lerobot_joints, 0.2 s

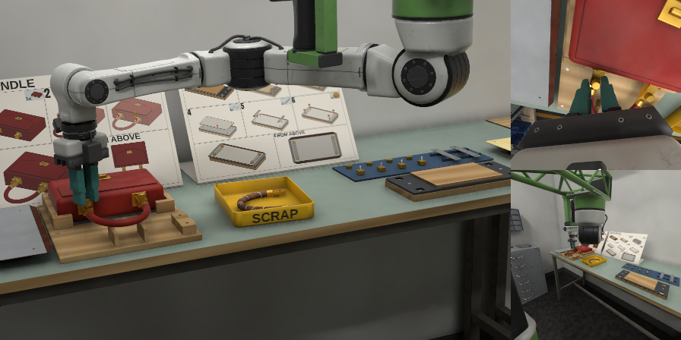R joints -24 90 -91 69 90 -88 -103, 737 521 64, 0 0 -100, 27 -96 0, 20. Torso joints 291. Base. Camera -758 1048 563, 82 -50 -28, -53 -85 -4
{"j1.pos": -24.3, "j2.pos": 89.8, "j3.pos": -91.5, "j4.pos": 68.8, "j5.pos": 90.2, "j6.pos": -88.5, "j7.pos": -102.8, "grip.pos": 22, "t1.pos": 290.6, "forward.pos": 0.0, "left.pos": 0.0, "turn_left.pos": 0.0}

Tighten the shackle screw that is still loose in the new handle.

{"j1.pos": -24.2, "j2.pos": 90.0, "j3.pos": -92.1, "j4.pos": 69.0, "j5.pos": 90.7, "j6.pos": -87.9, "j7.pos": -131.2, "grip.pos": 22, "t1.pos": 290.6, "forward.pos": 0.1, "left.pos": 0.0, "turn_left.pos": 0.0}
